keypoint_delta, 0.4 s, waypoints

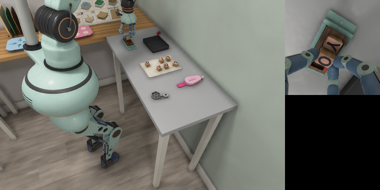R -77 609 1096, 0 100 0, 92 0 40, 16, tips 0 -32 148, 6 5 146, -6 5 146. Base. Camera 1469, 1 73 69, 100 -1 0

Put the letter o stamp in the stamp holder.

R500511500513499506487499494t500513496i494492495m506492495 B500500500
